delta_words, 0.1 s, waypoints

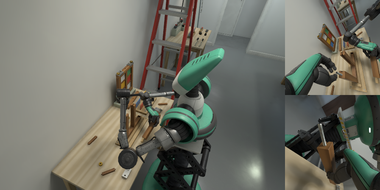R 130 1032 946, -14 86 -49, 81 -19 -55, 25, tips 15 26 125, 23 66 125, 6 66 126, -10 42 56, -22 42 51. L -67 798 873, 0 100 0, 10 0 -99, 9, tips 15 -35 124, 24 -59 125, 6 -59 125, -10 -40 66, -21 -39 59. Base. Camera 1158, 3 62 78, 100 -5 0

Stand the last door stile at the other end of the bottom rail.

R right 1 up 54 away 32 tipaway 5 cw 9 tipright 14 close 14t501520494i499491498m500488496r500501500l500500500 L right 0 tipaway 0 open 1t500500501i500500500m500500501r500501500l501500500 B500500500
